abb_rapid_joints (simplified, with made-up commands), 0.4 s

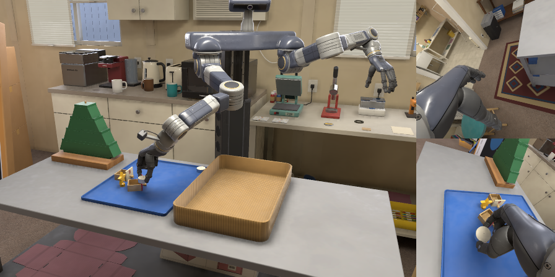R joints 5 75 94 50 -121 -78 120, 429 -567 88, 8 -25 -97, -95 -31 0, 20, tips 15 23 124, 15 71 125, 6 44 67, -10 41 60, -21 40 54. L joints 4 109 79 101 -75 -106 -101, 366 473 336, 0 0 -100, -100 0 0, 96, tips 15 12 123, 21 -106 124, 4 -106 125, -13 -107 122, -28 -104 102. Torso joints 621. Base. Camera 1631 -737 629, -90 31 -32, 32 95 0
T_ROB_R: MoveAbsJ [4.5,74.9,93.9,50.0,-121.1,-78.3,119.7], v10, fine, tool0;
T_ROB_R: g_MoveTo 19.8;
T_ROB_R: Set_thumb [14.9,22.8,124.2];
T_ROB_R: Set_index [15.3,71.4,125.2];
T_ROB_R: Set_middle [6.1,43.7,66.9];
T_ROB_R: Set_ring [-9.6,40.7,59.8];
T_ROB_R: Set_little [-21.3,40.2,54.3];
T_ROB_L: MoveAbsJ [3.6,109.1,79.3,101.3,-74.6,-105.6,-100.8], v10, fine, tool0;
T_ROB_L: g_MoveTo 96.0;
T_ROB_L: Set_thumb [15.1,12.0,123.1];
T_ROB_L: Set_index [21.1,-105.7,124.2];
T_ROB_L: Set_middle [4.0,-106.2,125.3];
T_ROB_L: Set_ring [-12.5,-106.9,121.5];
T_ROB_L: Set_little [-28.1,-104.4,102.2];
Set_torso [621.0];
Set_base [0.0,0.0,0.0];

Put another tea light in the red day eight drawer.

T_ROB_R: MoveAbsJ [9.9,74.7,95.4,50.1,-121.2,-84.1,128.9], v150, fine, tool0;
T_ROB_R: g_MoveTo 5.0;
T_ROB_R: Set_thumb [15.1,28.2,123.3];
T_ROB_R: Set_index [15.2,66.1,124.3];
T_ROB_R: Set_middle [6.1,43.7,67.0];
T_ROB_R: Set_ring [-9.7,40.9,59.5];
T_ROB_R: Set_little [-20.9,40.2,54.3];
T_ROB_L: MoveAbsJ [3.6,109.0,79.4,101.4,-74.5,-105.5,-100.9], v10, fine, tool0;
Set_torso [621.8];
